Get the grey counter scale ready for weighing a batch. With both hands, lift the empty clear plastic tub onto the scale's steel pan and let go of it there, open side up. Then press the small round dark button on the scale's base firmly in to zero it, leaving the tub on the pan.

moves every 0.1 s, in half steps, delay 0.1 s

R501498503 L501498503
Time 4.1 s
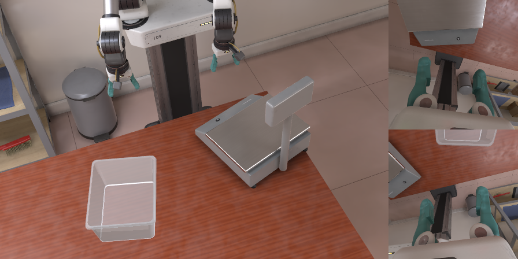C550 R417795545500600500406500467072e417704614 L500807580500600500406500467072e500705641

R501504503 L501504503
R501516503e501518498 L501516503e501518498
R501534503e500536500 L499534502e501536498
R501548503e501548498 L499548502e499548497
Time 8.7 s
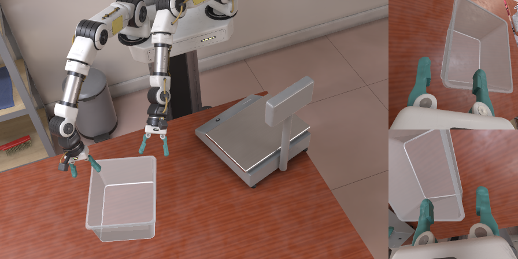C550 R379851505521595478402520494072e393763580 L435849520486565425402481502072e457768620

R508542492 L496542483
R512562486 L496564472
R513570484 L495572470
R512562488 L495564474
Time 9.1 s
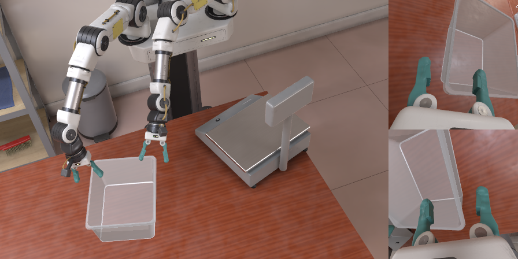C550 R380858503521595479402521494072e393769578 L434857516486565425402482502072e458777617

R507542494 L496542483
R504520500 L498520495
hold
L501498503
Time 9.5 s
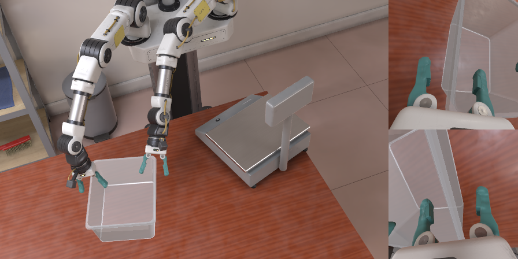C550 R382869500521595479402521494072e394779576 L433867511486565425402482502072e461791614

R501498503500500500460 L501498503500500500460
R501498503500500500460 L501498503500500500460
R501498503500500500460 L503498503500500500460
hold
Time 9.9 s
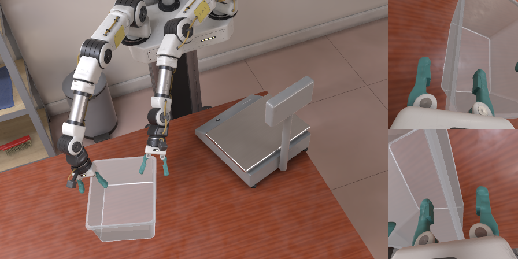C550 R382869500521595479402521494072e394779576 L433867511486565425402482502071e462791614

L501498503500500500460
R501496503498500499460 L500498504500500500468
R501496503500500500465
hold
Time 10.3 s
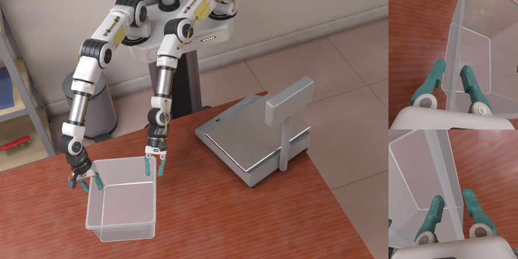C550 R382869500522595478402521494032e394779576 L433867511486565426402482502016e462791613

L501496503
hold
hold
R498496504
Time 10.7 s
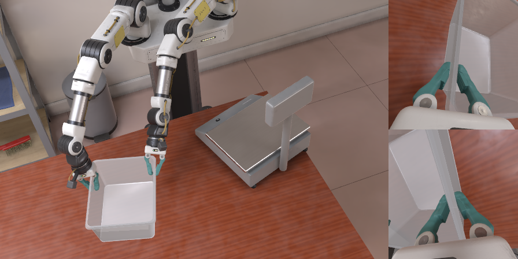C550 R382869500522595479402521494002e394779576 L433867511486565426402482503002e462791614

hold
hold
R500474504 L507474503
R503448508 L511448505499500502500
R514418514497504501500 L520420508499502502500
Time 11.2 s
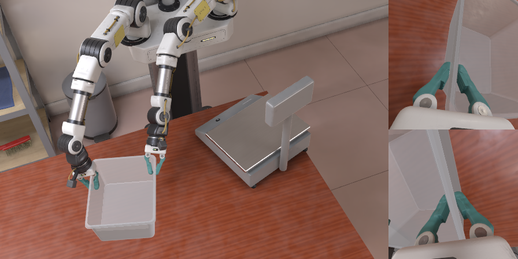C550 R382866501522595479402521494002e394778576 L433865511486565426402482503002e461790613

R525402523497506501500 L533404514500504500500
R543400537500510500500 L553400520500508500500
R556410547500512500500 L567410526500512500500
R568422556500516500500 L579424528499514502500
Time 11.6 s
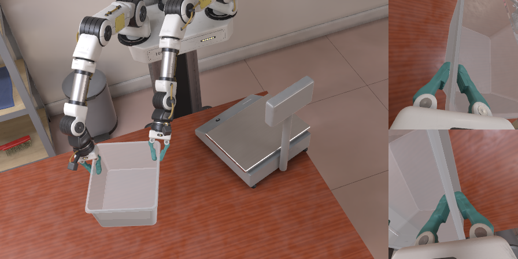C550 R389849506520595477402521499002e397759580 L440847514482565426402482508002e464769614

R576436562500516500500 L587438532499516502500
R582450569502518501500 L590450533500516500500
R586460570502518501500 L594460535500516500500
R588470571503518499500 L594470535500518500500
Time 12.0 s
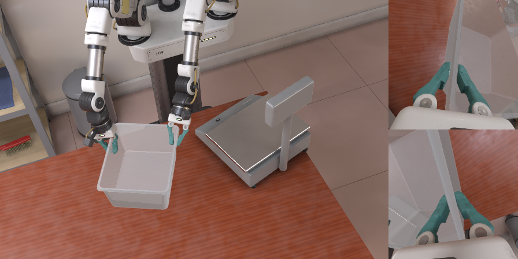C550 R405837518517595474403520511002e407740591 L457836520473565429404482519002e483751614

R589476572501520498500 L596476535500518500500e619472510
R589482572500520500500 L594482535498518499500e619484517
R590486574502520501500 L593488536500518500500e630498521
R591492572502518501500 L594488535498518499500e622506529
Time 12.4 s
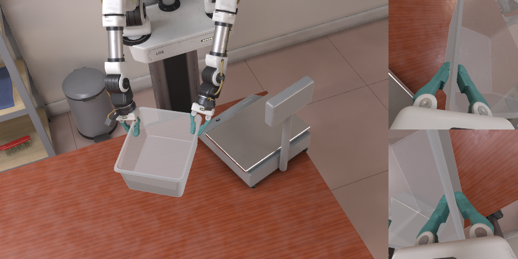C550 R423833532514595472405521523002e416730602 L475832527464565433407481532002e507744616

R594494571502518501500 L595490533497518501500e580500531
R594496571500520500500 L593494532497518501500e537492526
R592498571501520498500 L590498533500518500500e520490519
R593498569501518498500 L590498533500518500500e522494515
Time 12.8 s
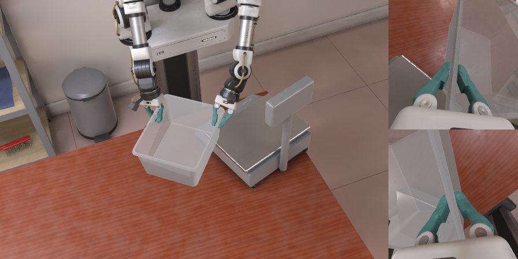C550 R442832545510595470409521536002e426725612 L492831534455565438412482544002e524744622

R596498566502518501500 L593498532500518500500e525500513
R597498564502518501500 L592498529500518500500e526506511
R597498564502520501500 L592498529500518500500
R598498562500520500500 L591498527500518500500
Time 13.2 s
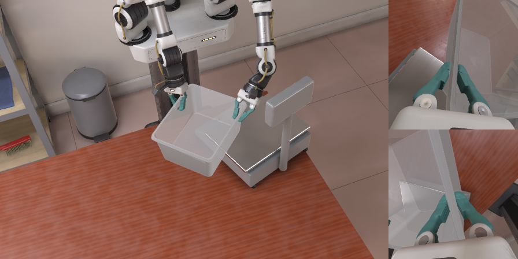C550 R462833558506595470415521548002e436724621 L510831540447565445419481556002e528743625

R598498560500518500500 L589498526500518500500
R598500560500518500500 L589498526500516500500
R600498557500518500500 L590498524500516500500
R601498555500518500500 L589498522500518500500
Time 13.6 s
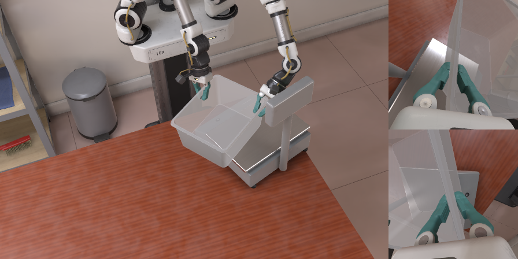C550 R482833569502595469422521559002e447727629 L528831545441565452427481566002e533746625

R601500555500520500500 L589498522500518500500e540544497
R600502552500518500500 L587502519498518499500
R600506550501518498500 L587506519500516500500
R588518543501516498500 L577516517500514500500
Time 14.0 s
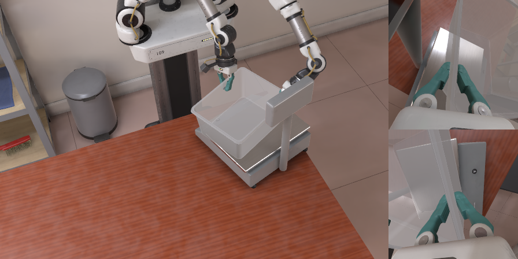C550 R503833579498595469430521568002e458733637 L545832549435565461437481575002e540754625

R572526536501514498500 L561524514498512499500
R545530527 L539528510498508499500
R523528518500504500500 L522526505
R507518509 L510516502
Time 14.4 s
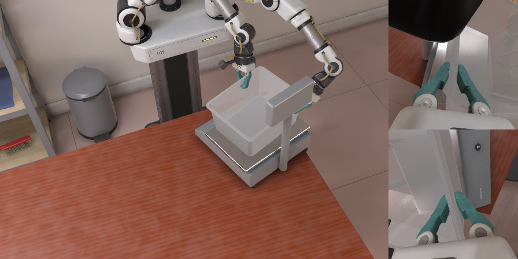C550 R517838585496595469436521574002e467742640 L556837551432565466443481580002e546766623

R500508506
hold
hold
R497504503499502502500 L500502500497500501500
R495510502497502503500 L499508502495500502500
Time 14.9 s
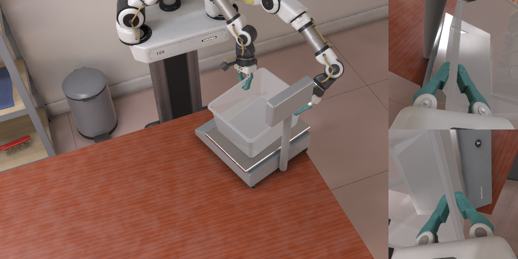C550 R518840585496595469436521574002e469744640 L557839551432565466443482580002e546769622

R496512500494500504500 L499510502494500504500
R497510501 L499508502
R497504501497500501500 L497504501499498502500
hold
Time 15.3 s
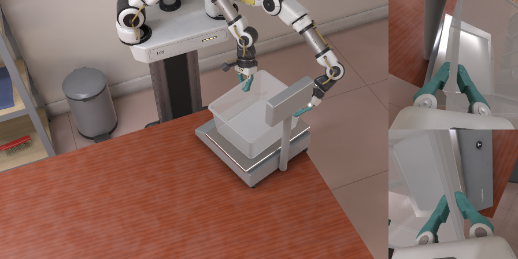C550 R518842585493594467436521574002e471746641 L557841551430562464444483581002e547771623

L497500503500500500500
hold
hold
R497500501500500500530 L497498501500500500530
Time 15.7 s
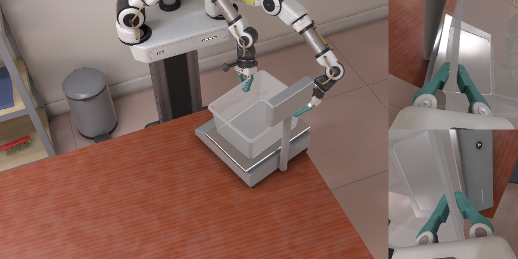C550 R518843585493594467436522574002e471747641 L557841551430562464443483581002e548771623

hold
hold
hold
hold
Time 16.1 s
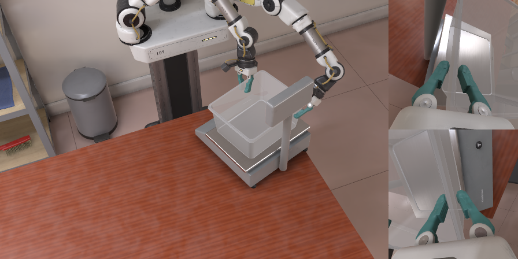C550 R518843585493594467436521574024e471747641 L557841551430562464443483581026e548771623

hold
hold
hold
hold
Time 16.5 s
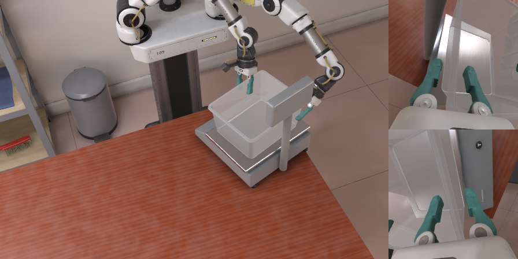C550 R518843585493594467436521574036e471747641 L557841551430562464443483581036e548771623

hold
R495498502 L493498501
R493500501
hold
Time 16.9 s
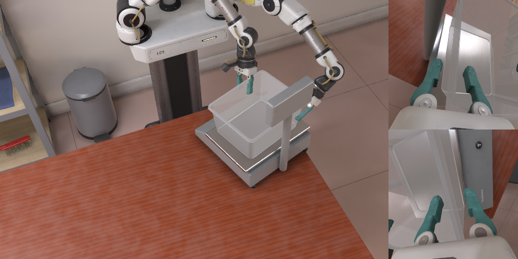C550 R518843585493594467436521574036e471747641 L557841551430562464443483581036e547771623

hold
R497498501
hold
R498490504 L500490504
R499470508 L508472508
R496450516 L518450518
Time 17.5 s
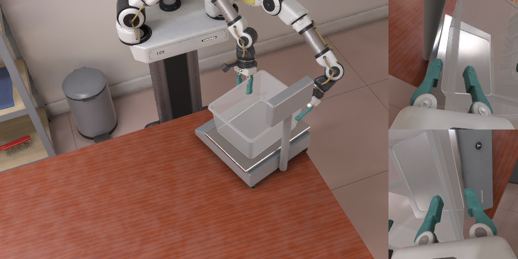C550 R517843585493594467436521574036e471746641 L557841551430562464443483581036e547770623

R489434521 L531428535
R481432525499502497464 L541418552500500500536e513456536
R470444526498504490500 L547420565e515454543
R460466524497506486500 L547428576e512456544
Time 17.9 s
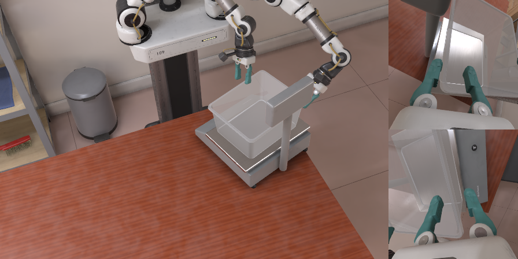C550 R516831589494594467436522574036e464739644 L563828557430562464443483580036e548763627

R445488523497506481500 L545438584e509460545
R432512517497508477500 L540448586
R420540515496508472500 L533460577
R419564508496510472500 L522474557
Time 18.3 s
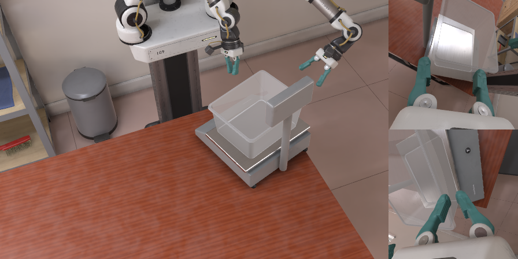C550 R506828593505593464443532576000e453730648 L573816573431562464443483580072e550753637

R426580500498508473500 L512488529
R438588492497508475500 L502496510
R450596484497508475500
R465596479497506477500
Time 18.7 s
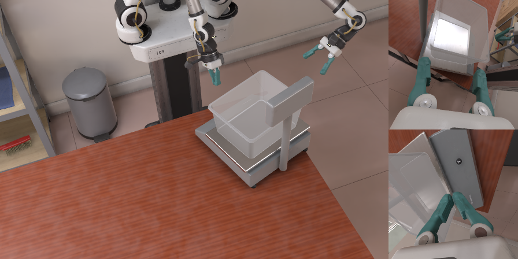C550 R491844593520590462455543578000e455731646 L576813581430562464443483580072e551751640

R480596475497504481500
R493586475499504487500
R505566478
R506540485
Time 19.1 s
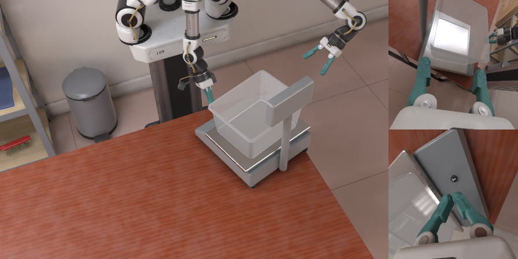C550 R487863588530586459464550579000e469744634 L576813580430562464443483581072e551751640

R503518493
hold
hold
hold
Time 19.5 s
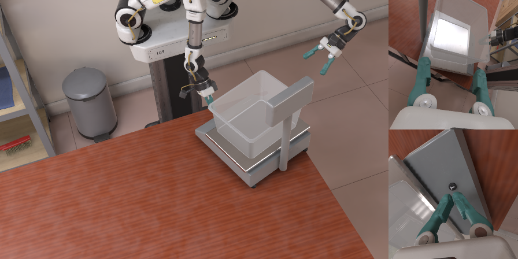C550 R488869586530586459465550579000e472749630 L576813580430562464443483581072e551751640

hold
R508514492499500497500e512520498
R515530485e519536491
R516536483e521540487
R512532486e515534485
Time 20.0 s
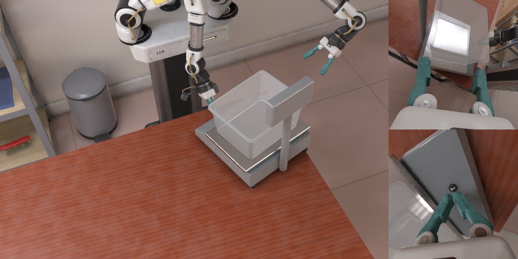C550 R490872585531585459465551579000e474753629 L576813580430562464443483581072e551751640

R506522490e511524489
R503516493e508518492
R505512493e506514492
R502512494e505514493
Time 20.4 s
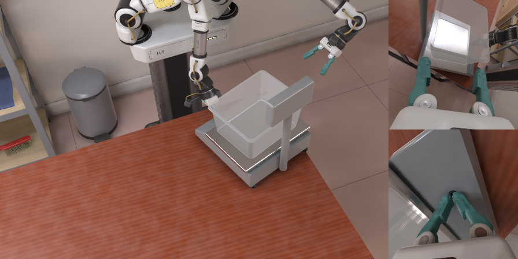C550 R492877582531585459465551579000e477758627 L576813580430562464443483581072e551751640

R502510494e504512495
Re503510497
hold
R502510496
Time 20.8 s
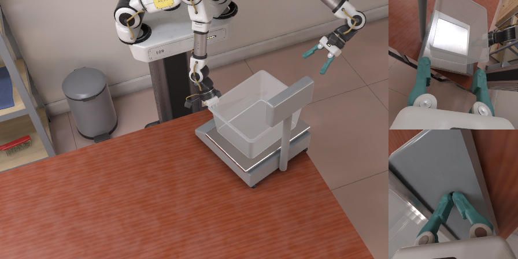C550 R492878582531585458465551579000e477759627 L576813581430562464443483581072e551751640

hold
R498502499
R493488506
R486464518500500500540
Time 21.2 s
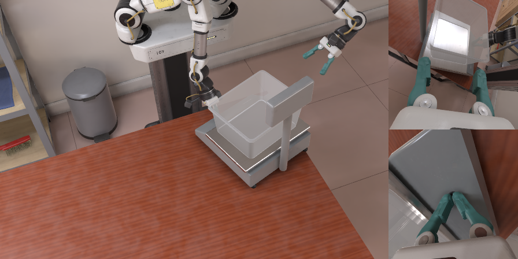C550 R492877582531585459465551579000e477759627 L576813580430562464443483581072e551751640

R476438531500500500540
R469426537500500500540
R469424537500500500540e454428537 L496496505
R474436532500500500540e457440536
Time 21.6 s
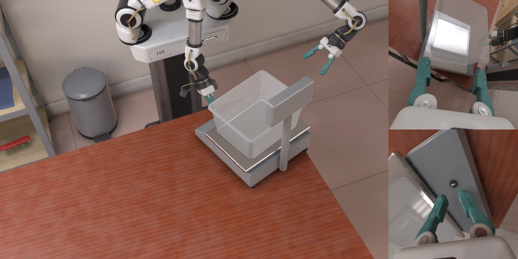C550 R488865587531586459465551579031e472748631 L576813581430562464443483581072e551751640

R482454523500500500532e465458527
R488472514
hold
R497496503
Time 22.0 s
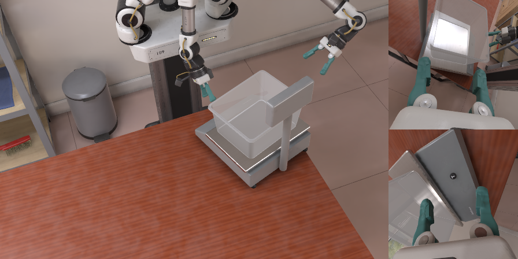C550 R485857592532585459465551579072e464738636 L576813581430562464443483581072e551751640

R497498501
hold
R497498501
hold
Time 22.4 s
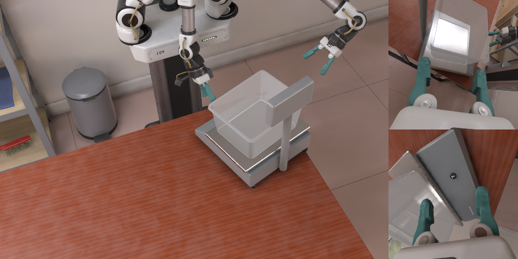C550 R485857592531586459465551579072e464738637 L576813580430562464443483581072e551751640

hold
hold
hold
hold
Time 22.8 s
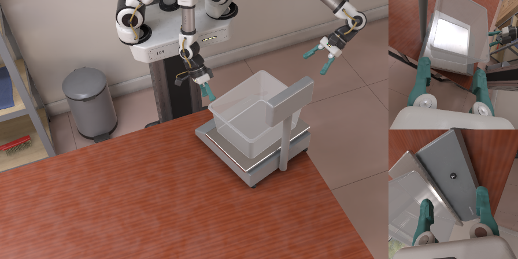C550 R485857592531586459465551579072e464738637 L576813581430562464443483581072e551751640

hold
hold
hold
hold
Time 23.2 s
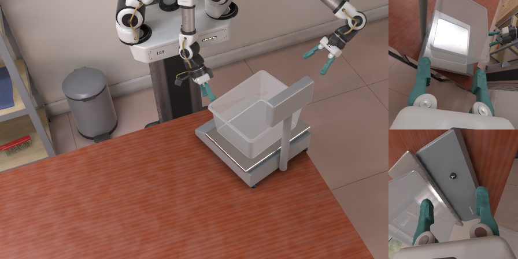C550 R485857592531586459465551579072e464738637 L576813580430562464443483581072e551751640

done
